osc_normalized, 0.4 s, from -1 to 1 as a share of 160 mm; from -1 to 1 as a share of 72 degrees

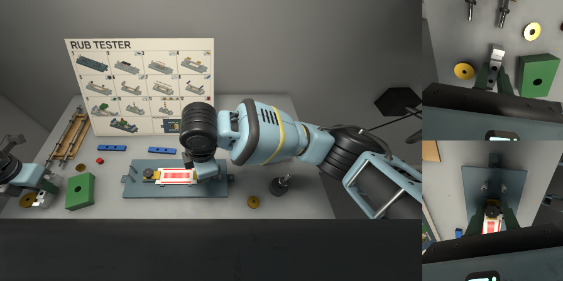R 375 22 48, 0 0 -100, -95 -30 0, 36. L 333 461 25, 0 0 -100, -1 -100 0, 18. Base. Head 0 56. Camera 169 0 515, 56 0 -83, 0 -100 0

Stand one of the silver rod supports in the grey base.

[-0.001, 0.004, 0.034, 0.000, 0.000, 0.000, 0.34, -0.001, -0.009, 0.032, 0.000, 0.000, 0.000, 0.85, 0.000, 0.000, 0.000, 0.000, 0.000]
